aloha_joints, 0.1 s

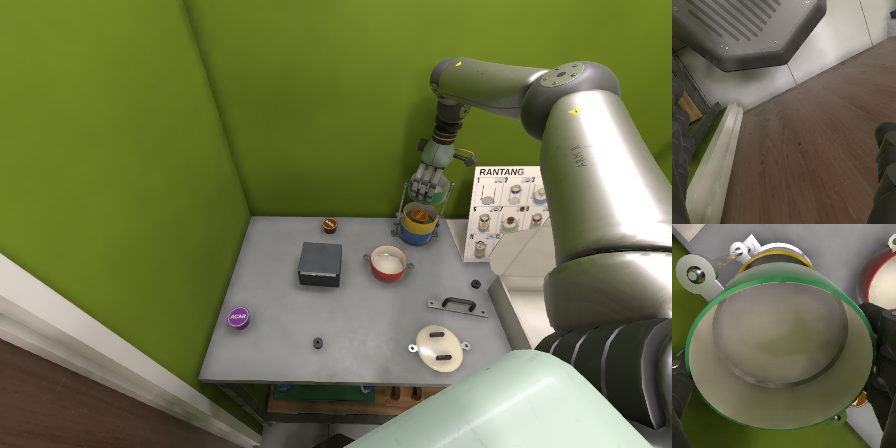R joints 109 43 -138 48 -73 34 -28, 604 -550 1038, -1 2 -100, -53 85 3, 107, tips 0 -65 145, 23 55 147, 0 59 147, -23 55 147. L joints -42 5 -9 126 0 -96 -46, 163 196 755, -22 0 -98, -56 82 12, 126, tips 0 76 145, 23 -74 147, 0 -74 147, -23 -74 147. Torso joints 814. Base. Head -24 46. Camera 127 -35 1542, 63 -28 -72, -41 -91 0
[-0.727, 0.079, -0.149, 2.200, 0.006, -1.684, -0.797, 1.00, 0.000, 0.076, 0.145, 0.023, -0.074, 0.147, 0.000, -0.074, 0.147, -0.023, -0.074, 0.147, 1.895, 0.754, -2.400, 0.833, -1.278, 0.598, -0.497, 0.85, 0.000, -0.065, 0.145, 0.023, 0.055, 0.147, 0.000, 0.059, 0.147, -0.023, 0.055, 0.147, 0.814, 0.000, 0.000, 0.000, -0.422, 0.800]

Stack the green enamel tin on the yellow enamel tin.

[-0.727, 0.079, -0.149, 2.200, 0.006, -1.684, -0.797, 1.00, 0.000, 0.076, 0.145, 0.023, -0.074, 0.147, 0.000, -0.074, 0.147, -0.023, -0.074, 0.147, 1.888, 0.753, -2.399, 0.829, -1.273, 0.599, -0.496, 0.73, 0.000, -0.052, 0.148, 0.023, 0.045, 0.148, 0.000, 0.047, 0.148, -0.023, 0.048, 0.147, 0.814, 0.000, 0.000, 0.000, -0.420, 0.800]
